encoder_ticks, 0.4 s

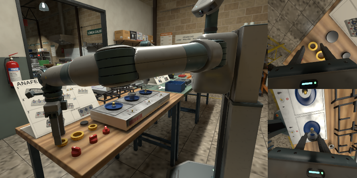R joints 92 44 -79 127 -81 99 27, 469 -184 186, 0 -1 -100, 84 -54 0, 45. L joints 86 57 -95 75 90 -82 -125, 663 507 42, 0 0 -100, 59 -81 0, 70. Torso joints 655. Base. Camera 166 920 375, 34 -91 -23, -94 -34 -3
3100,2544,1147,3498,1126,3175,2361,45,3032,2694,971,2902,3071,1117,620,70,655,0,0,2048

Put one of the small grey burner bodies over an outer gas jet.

3085,2532,1140,3498,1106,3164,2369,35,3032,2694,970,2902,3072,1118,620,70,655,0,0,2048
